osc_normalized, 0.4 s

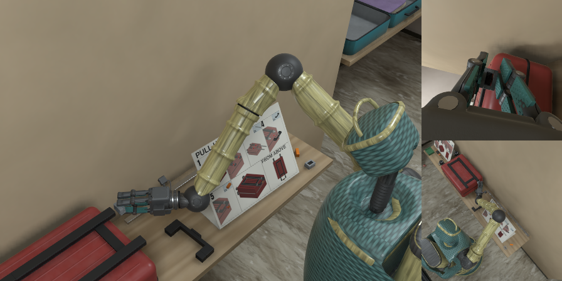R 668 406 200, 66 75 -2, -1 -3 -100, 25. Camera -233 929 1412, 51 -52 -68, -70 -71 1

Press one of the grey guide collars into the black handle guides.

[0.009, 0.057, 0.014, -0.046, 0.002, -0.033, 1.00]
